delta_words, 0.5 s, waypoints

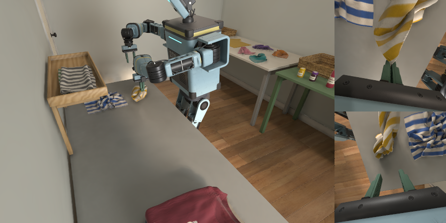R -288 554 1550, 6 99 -11, -89 1 -45, 46. L -177 663 1266, 0 100 1, 90 0 44, 2. Base. Camera 1611, 0 56 83, 100 0 0

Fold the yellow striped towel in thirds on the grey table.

R right 1 up 9 near 20 tipnear 8 tipright 4 open 3 L right 12 up 92 near 27 tipnear 1 tipleft 2 close 2 B500500500
